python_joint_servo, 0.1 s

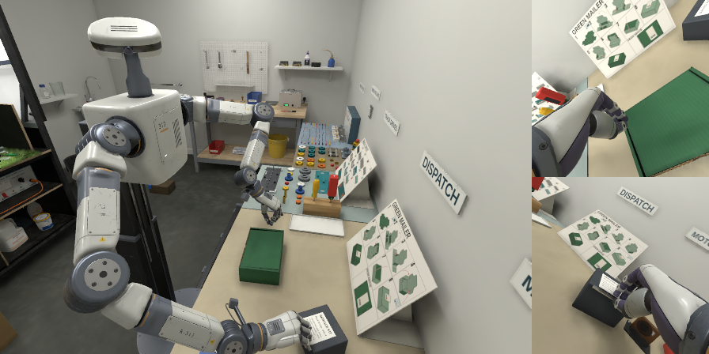R joints 39 53 -77 66 40 24 26, 619 -330 89, 51 28 -82, 72 39 58, 0, tips 15 41 123, 21 54 125, 4 55 125, -12 53 121, -27 52 109. L joints 83 26 -125 114 26 -71 117, 470 79 143, 0 0 -100, -100 -4 0, 0, tips 15 -40 124, 21 -51 126, 4 -50 125, -12 -51 122, -28 -90 109. Torso joints 882. Base. Camera 592 -765 812, -15 87 -47, 98 17 1
right.servo_j([0.672, 0.924, -1.352, 1.144, 0.700, 0.422, 0.459])
right.gripper.move(0.000)
right.move_thumb(0.015, 0.041, 0.123)
right.move_index(0.021, 0.054, 0.125)
right.move_middle(0.004, 0.055, 0.125)
right.move_ring(-0.012, 0.053, 0.121)
right.move_little(-0.027, 0.052, 0.109)
left.servo_j([1.440, 0.451, -2.185, 1.985, 0.459, -1.237, 2.035])
left.gripper.move(0.000)
left.move_thumb(0.015, -0.040, 0.124)
left.move_index(0.021, -0.051, 0.126)
left.move_middle(0.004, -0.050, 0.125)
left.move_ring(-0.012, -0.051, 0.122)
left.move_little(-0.028, -0.090, 0.109)
torso.move(0.882)
base.move(0.000, 0.000, 0.000)

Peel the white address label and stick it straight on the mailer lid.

right.servo_j([0.672, 0.935, -1.347, 1.162, 0.703, 0.413, 0.455])
right.move_thumb(0.015, 0.048, 0.121)
right.move_index(0.020, 0.045, 0.121)
right.move_middle(0.004, 0.054, 0.124)
right.move_ring(-0.012, 0.051, 0.120)
left.servo_j([1.440, 0.452, -2.185, 1.987, 0.458, -1.239, 2.036])
left.move_thumb(0.015, -0.043, 0.124)
left.move_index(0.021, -0.048, 0.125)
left.move_middle(0.004, -0.049, 0.125)
left.move_ring(-0.012, -0.052, 0.122)
left.move_little(-0.027, -0.091, 0.109)
